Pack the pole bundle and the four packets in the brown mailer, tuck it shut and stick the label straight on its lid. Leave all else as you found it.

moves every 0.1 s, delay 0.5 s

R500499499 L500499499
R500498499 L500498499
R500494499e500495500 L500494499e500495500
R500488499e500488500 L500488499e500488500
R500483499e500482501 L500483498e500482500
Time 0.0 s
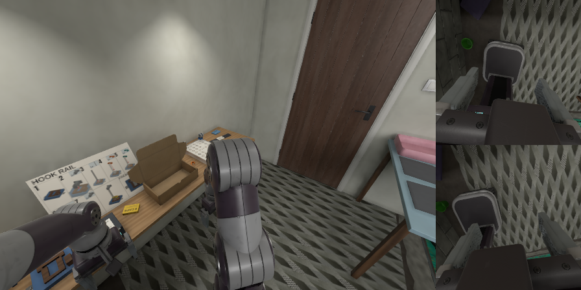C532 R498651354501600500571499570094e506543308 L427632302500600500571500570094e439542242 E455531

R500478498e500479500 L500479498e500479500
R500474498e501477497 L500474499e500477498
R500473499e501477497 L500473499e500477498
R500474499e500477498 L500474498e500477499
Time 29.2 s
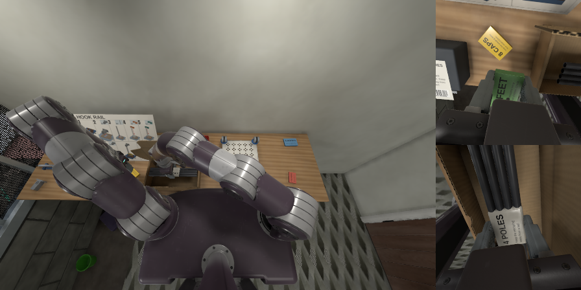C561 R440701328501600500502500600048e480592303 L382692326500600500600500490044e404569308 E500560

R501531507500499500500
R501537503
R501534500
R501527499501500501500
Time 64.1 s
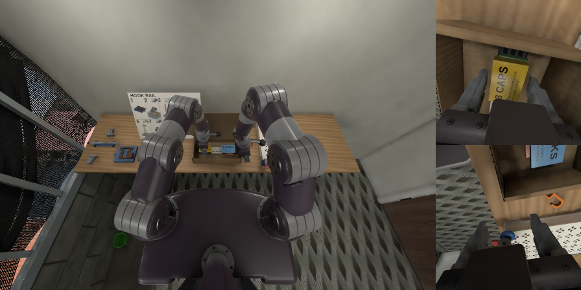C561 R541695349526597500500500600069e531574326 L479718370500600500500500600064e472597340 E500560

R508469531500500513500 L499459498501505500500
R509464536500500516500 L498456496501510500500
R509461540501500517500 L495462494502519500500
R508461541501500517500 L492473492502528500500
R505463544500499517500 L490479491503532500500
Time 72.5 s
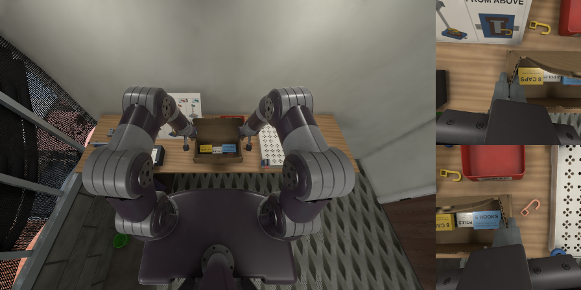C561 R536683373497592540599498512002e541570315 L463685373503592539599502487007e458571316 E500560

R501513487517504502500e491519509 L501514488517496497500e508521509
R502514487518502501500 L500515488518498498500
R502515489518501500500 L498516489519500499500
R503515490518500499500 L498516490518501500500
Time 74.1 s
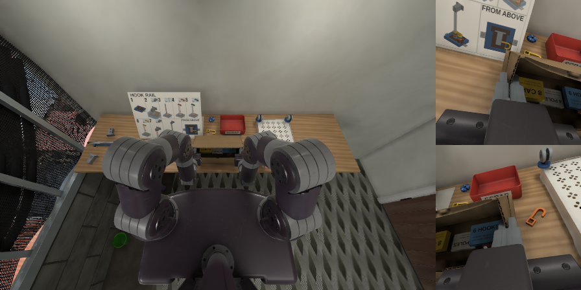C561 R534697361501544590600503498003e532603309 L466698362500544590600496502006e466603311 E500560

Re501501501 L499488477e508491504
Re498501500 L495486476497502498500e496485507
Re498501500 L491487480494505495500e477481511
Re499502501 L485490489491507492500e455476515
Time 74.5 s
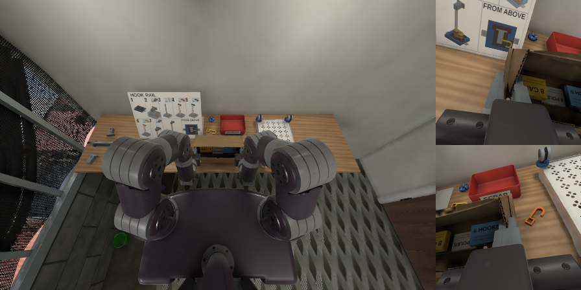C561 R534697361502545589600503497002e532602309 L465698361500544590600496502017e466603311 E500560

L480493498488509490481
L478492502487509490500
R501499499500500500500 L500499499500500500500
L504500497505496503500
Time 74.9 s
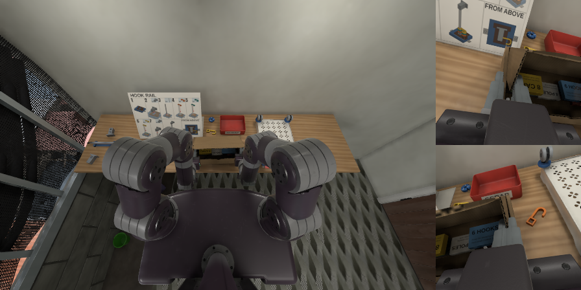C561 R533697361499544590600503499004e532603309 L464694354503547588600494500019e464598314 E500560

L501499496503497502511
hold
hold
hold
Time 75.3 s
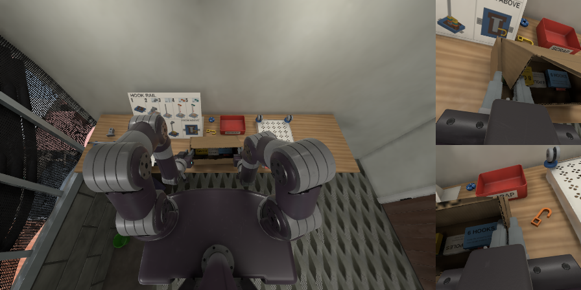C561 R531696361496544590600504502011e533603308 L461692354521559578597481487022e452591317 E500560

hold
hold
L493496496498501498500
L485492494496502496478
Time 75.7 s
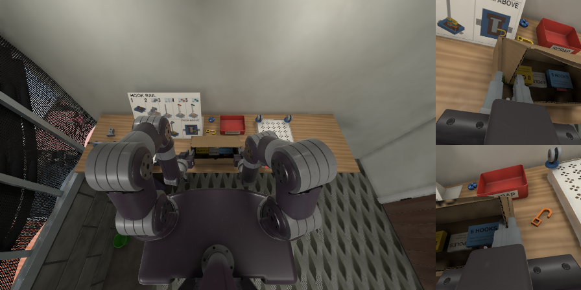C561 R532696361497544590600504502002e532602309 L462693353516556581598486490022e452592317 E500560

L480488497492505493500
L481485501489507490500
L487480506487509489500
L494475509487510490500
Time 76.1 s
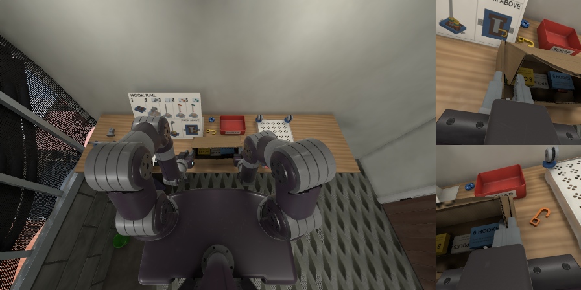C561 R532697361498544590600503501002e533602309 L462693353517556581598485490022e453592316 E500560

L499472511487511491500
L501471512487511490500
L503470512487511490500
L508471510488511491500
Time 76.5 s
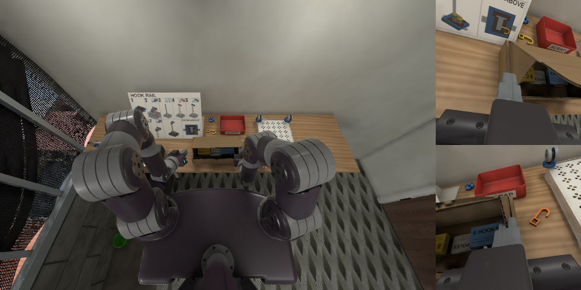C561 R532697361498544590600503501002e533603309 L454688352529563572595472486000e435580314 E500560

L523474506489510491500
L538478501490508492500
L550484498493506495500
L555491496497504497500
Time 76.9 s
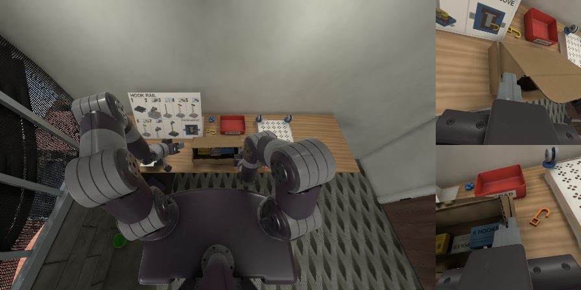C561 R532697361498544590600503501002e533603309 L454676357548569554587455479000e430567315 E500560

L557498494499502498500
L554501494
L544502495
R500499499501500501516 L533501496
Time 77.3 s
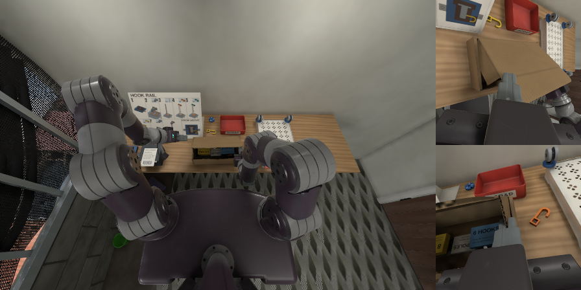C561 R532697360498544590600503501002e533603309 L465667359562570536578443476000e438560317 E500560

L519500497
hold
R500499499500500500500
hold
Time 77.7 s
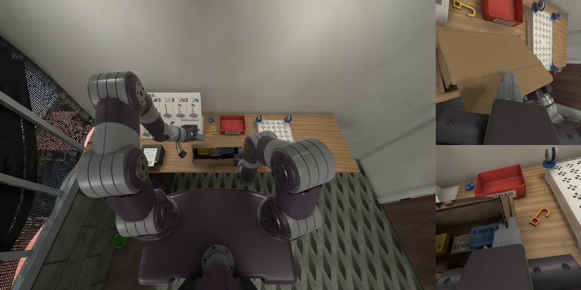C561 R532697361498544590600503501002e532602309 L487666358564570533577441476000e452560318 E500560

hold
R500495489 L501499496
R501490479e492493502 L502498494500499500500e501500498
R502489477e491493504 L502499494e502501495
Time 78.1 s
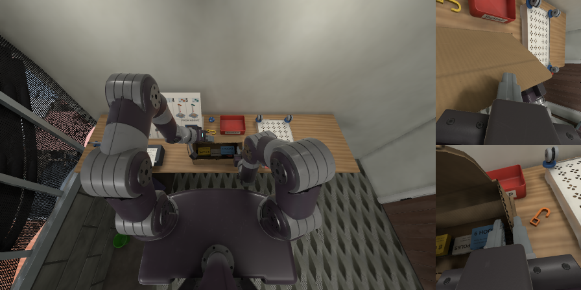C561 R532697360497544590600504501018e532603309 L493667357564569533577441476000e455560318 E500560

R504490482e495497502 L501500496e501501498
R514492490497499501500 L501502496
R525492498493498503482 L501503495
R530493503489496506500 L501505493
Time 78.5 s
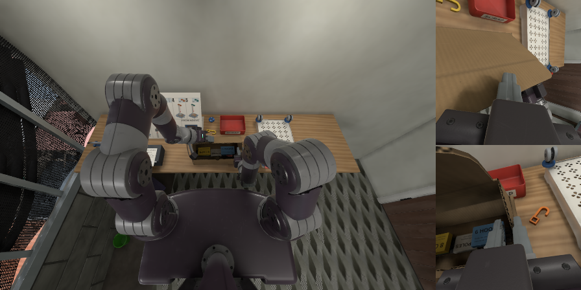C561 R532696357497544590600504501018e532602308 L494667356564569533577440476000e455560317 E500560

R528493506486495507500 L501505493
R518493511484495508500 L501508491
R507494515483494508500 L500511488
R500496517483494508500 L500515486
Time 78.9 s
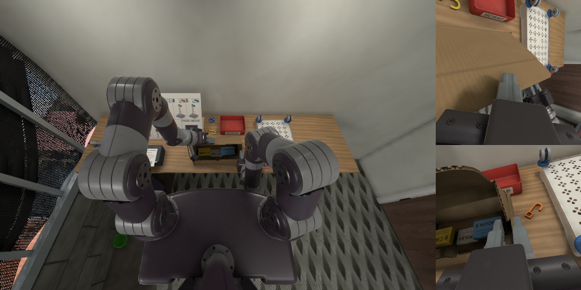C561 R536693352496547588600505502017e533599310 L494668355564569533577440476000e456561317 E500560

R498496518483494508500 L500518485
R498495517483494508500 L500520484
R498495517482494509500 L500523484
R496495517482494509500 L500526484
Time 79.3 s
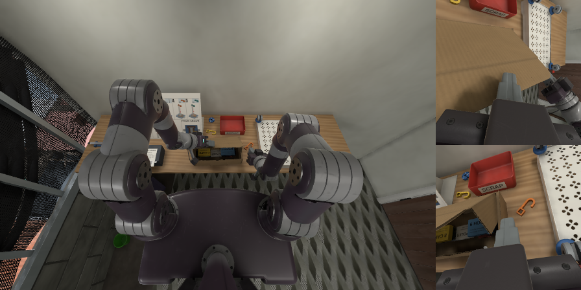C561 R545690355485563577598516506000e553587313 L494671352564569533577441476000e455563317 E500560

R494495518483494508500 L500529486
R491495519483494508500 L500530488
R487496520483494508500 L500528490
R479498522484494508500 L500518493
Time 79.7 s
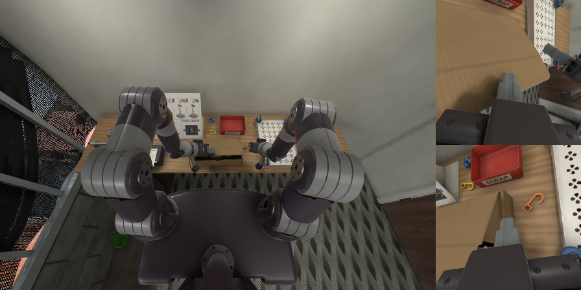C561 R545688364469578554595531509000e560576318 L494680345564569533577440476000e456571320 E500560

R470499524485495507500 L499504497
R460502524488496505500 L499489503501500500500
R453504524491497504500 L499477509502500500500
R450505525493498504500 L498470513503500500500
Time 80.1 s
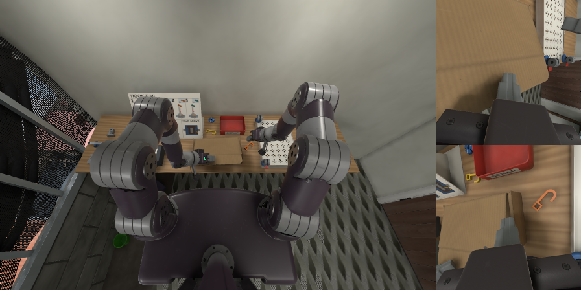C561 R542687372456584531590544507000e561574329 L495693341564569534577440476000e457584323 E500560

R450505526493498504500 L499467514504500500500
R450508525494498504500 L500466515504500500500
R453514523495498504500 L501465512505500500500
R465528516496499503500 L504470498505500500500
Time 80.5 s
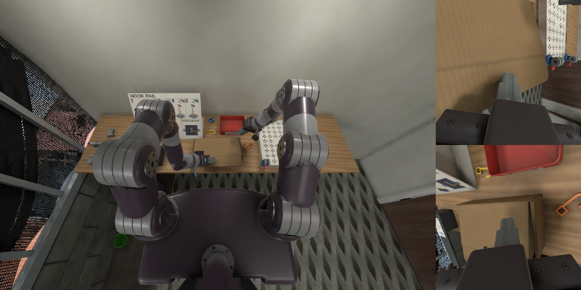C561 R530688381449585514586551504000e556579336 L494692341564569534577441476000e457584323 E500560

R479540508498500502500 L507476483505500500500
R490540498500500502500 L509483476504500500500
R497531490 L509488476503501500500
R500517484 L505493484502501500500
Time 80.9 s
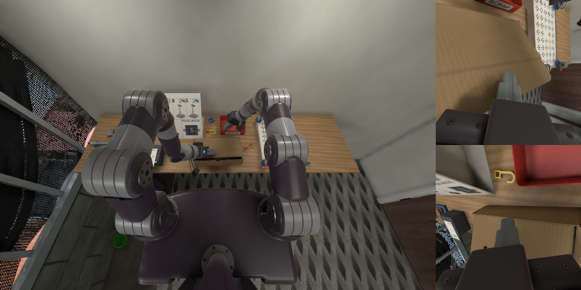C561 R507693393445583502583555501000e542597343 L494676347563567539577443472000e457569317 E500560

R501507480 L502497494
R501501486 L500500499500500499500
hold
hold
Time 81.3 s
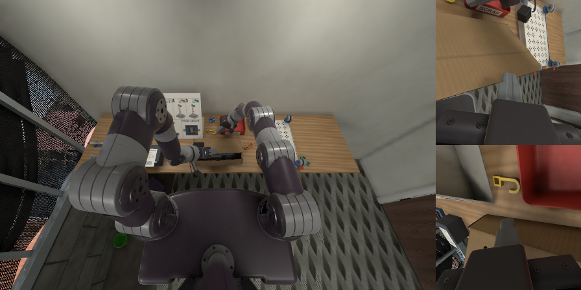C561 R502707395443582499582557500000e539613343 L497669341563565542578445470000e459563311 E500560

hold
hold
hold
R500498499
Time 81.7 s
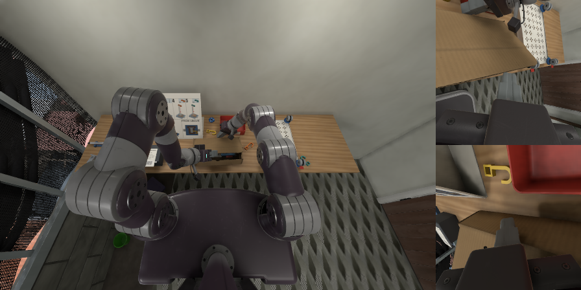C561 R502711389443582500582557501000e539611343 L498668339564564543577445469000e460562309 E500560

hold
hold
R500499498
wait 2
L507504503506500501500
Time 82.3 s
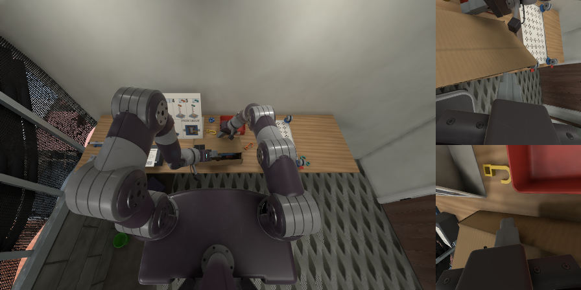C561 R502710389443582500582557501000e539611343 L498668338564564543577445469000e460562309 E500560

L512509508512500501500
L511513510511500501500
L506515510507500501500
L502517506
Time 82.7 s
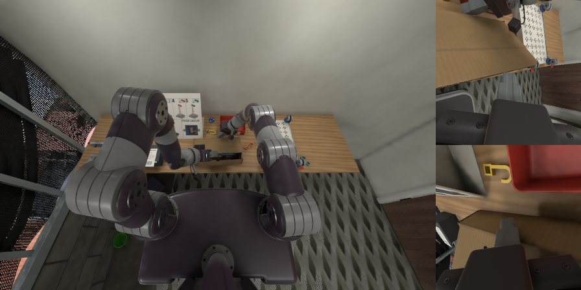C561 R502710389443582500582557501000e539611343 L498668338564564543577445469000e460562309 E500560

L500518503
L500520500
L500522500
L501524502
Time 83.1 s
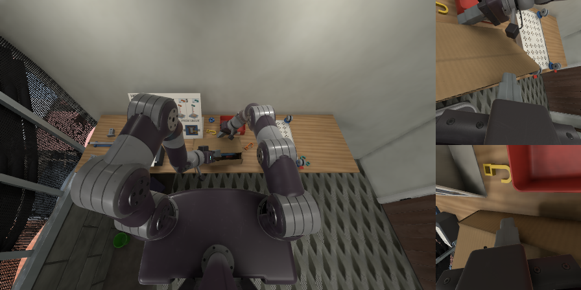C561 R502710389443582500582557501000e539611343 L501673342563559550578450462000e464568310 E500560

L501524505
L501523509
L501522510
L500521509
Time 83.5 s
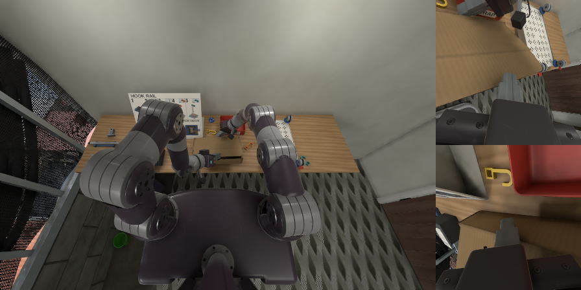C561 R502710391443582502582557501000e539611344 L502681340564559550577450461000e466578315 E500560

L499520510
L499517512
L499515513
L499514514
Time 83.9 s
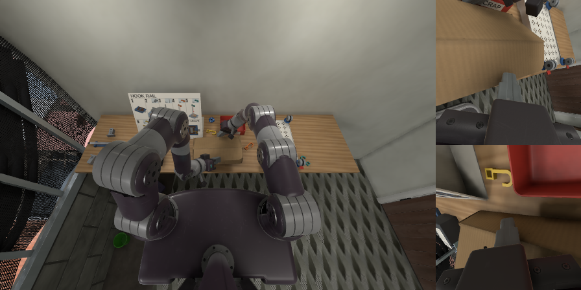C561 R502710390443582501582557501000e539611343 L502690340563559550577450461000e467586317 E500560

L499513513
L499514509
L499516504
L500515497
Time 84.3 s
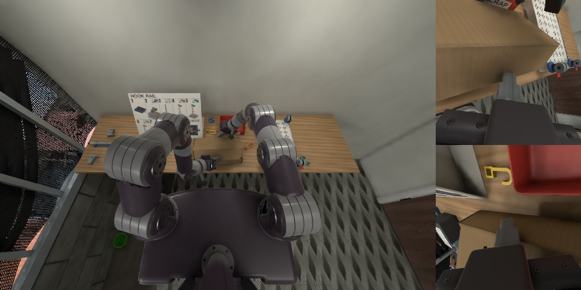C561 R502710389443582501582557501000e539611343 L502698344563559551577450461000e466595320 E500560

L500513492
L500507486
L500502483
L500500488
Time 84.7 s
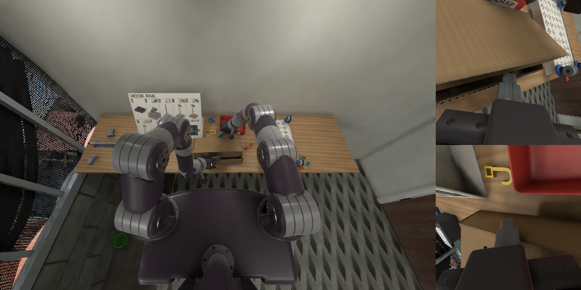C561 R502710389443582501582557501000e539611343 L501705348563559551577450461000e466601322 E500560

hold
R500499499
hold
R500497500 L500497500
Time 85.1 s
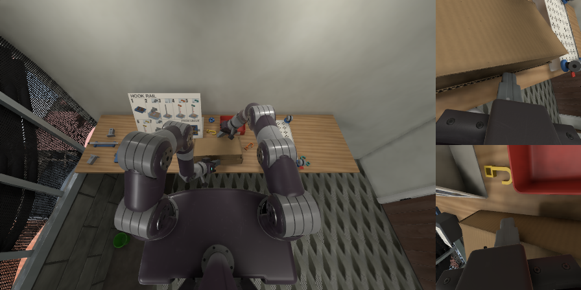C561 R502710389443582500582557501000e539611343 L501709343563559551578451461000e467607321 E500560

R502490506 L499486501
R506480511 L498472503
R515468508 L498459505
R525462501501500499500 L498453509
R534466490504501494500 L499461522
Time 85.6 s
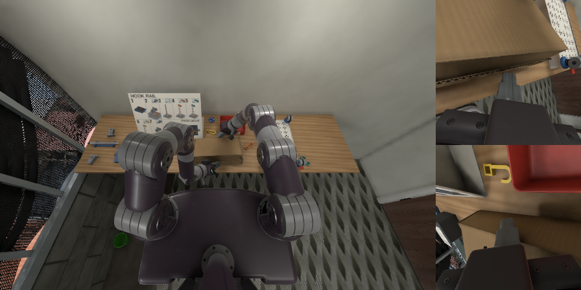C561 R502710389443582500582557501000e539611343 L502709342563559551578451461000e468607321 E500560

R540477478507502489500 L501475534
R542489469511503484500 L502495531
R542496465512504482500 L502511519
R542498463512504481500 L501521505
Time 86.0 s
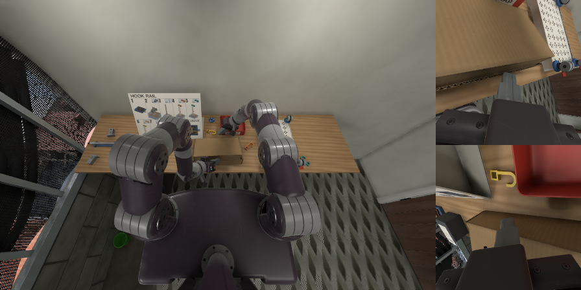C561 R505703392443582500582557500000e541606343 L501699343562559551578451461000e466596320 E500560

R541498463512503481500 L500524495
R537498465510503482500 L500521492
R532499469508503484500 L500517493
R529499472508502485500 L500514495
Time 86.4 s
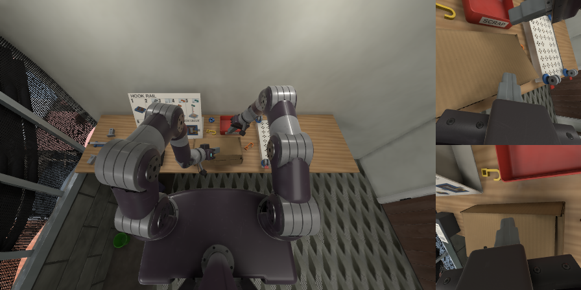C561 R520693385454588511589546503000e546585339 L501689355563559551578451461000e463585321 E500560

R527499474507502487500 L499515496
R524499476506502489500 L499515497
R517500483504502492500 L499513497
hold
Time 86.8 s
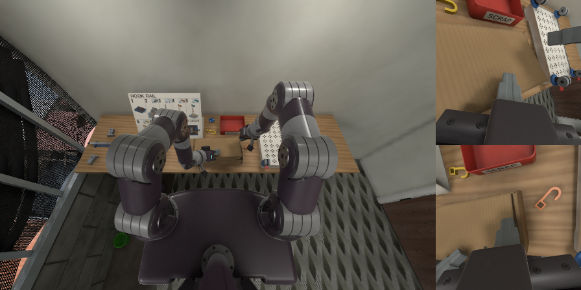C561 R537691371478593529598521504000e548574327 L501698355563558551578450461000e464595323 E500560

hold
R500501502500500499500
hold
hold
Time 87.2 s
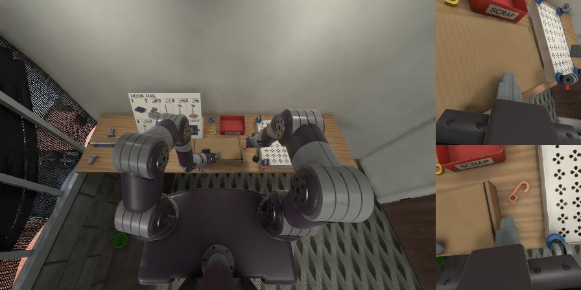C561 R548691362496592540600503502000e548577305 L501703355563557552577450460000e464600325 E500560

hold
hold
R499500502
R498501502
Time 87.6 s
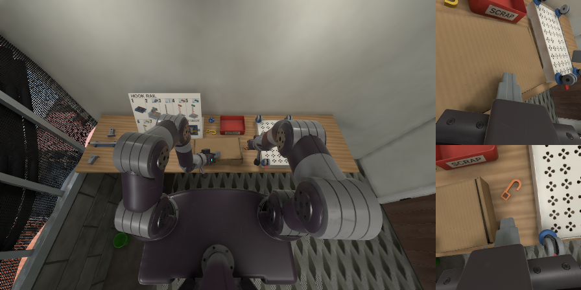C561 R550691360499591541600500501000e548579302 L501703356564556553577450460000e464601325 E500560

R499501502
hold
hold
R499500501
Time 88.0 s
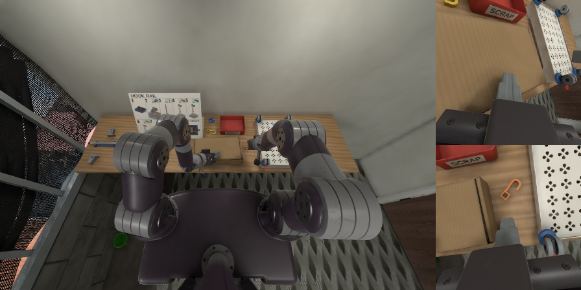C561 R550691360500591541600500501000e548579302 L501703356564556553577450460000e464601326 E500560

R499500501500500500500
hold
hold
R500500502
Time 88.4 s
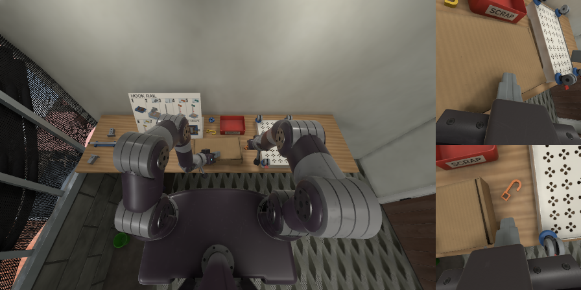C561 R549691361500591541600500501000e548579302 L501703356564556553577450460000e464601326 E500560

Re500498504
hold
R500500501
hold
R500499501
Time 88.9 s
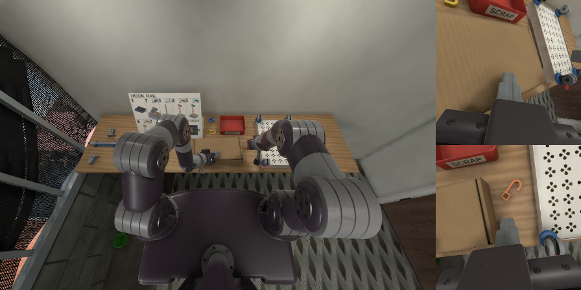C561 R549691361500591541600500501000e548579302 L501703356564556553577450460000e464601326 E500560

hold
hold
R500500501
hold
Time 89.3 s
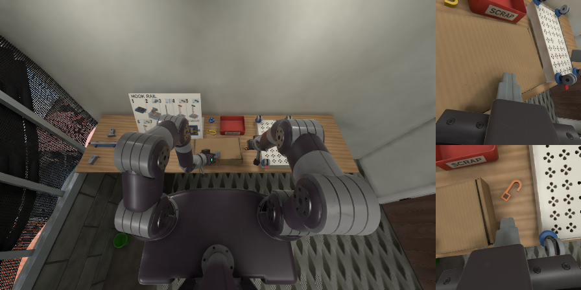C561 R549692361499591541600500501000e548579303 L501703356564556553577450460000e464602326 E500560

R501500501500500499500
R496500505498500499500 L500507497
R485501513495499499500 L500498497
R472502523491498499500 L500492493
R462501529488498502500 L500492485
R456501531487499506500 L500496477
R449502534485501511500e482510543 L501502472
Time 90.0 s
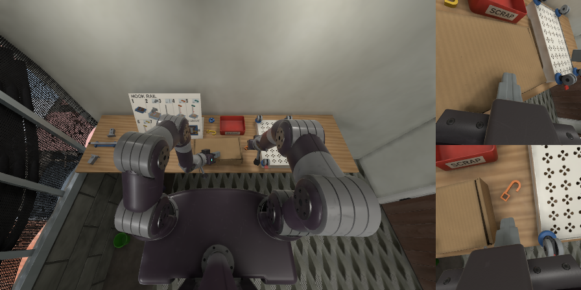C561 R550692361500591541600499501000e548579303 L501703356564556553577450460000e464602326 E500560

R439504539483501518500e484511545 L501507474
R429506542478500526500e489538534 L501513480
R424505539471498532500e495555530 L501516488
R429506532466494533500 L500518497500499500500
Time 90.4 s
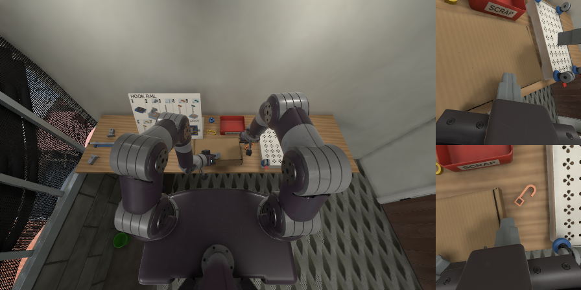C561 R539692369499596529600500503000e542575319 L501701351563559551578451461000e465598323 E500560

R450515523468492527500e504584524 L500514502
R476530515484494517500 L500508502500500500500
R485536509499497513500
R493537499
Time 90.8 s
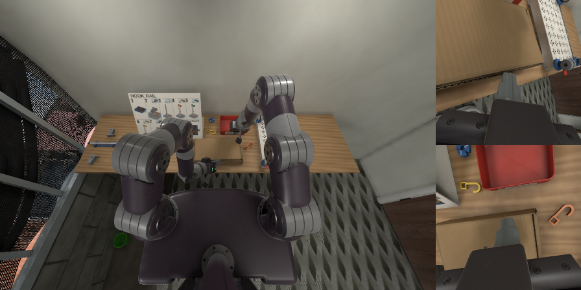C561 R516689389470591528595529506000e537577338 L502705341562559551578451461000e468602321 E500560

R499530491
R501516484
R501505484
R501500491e502506486
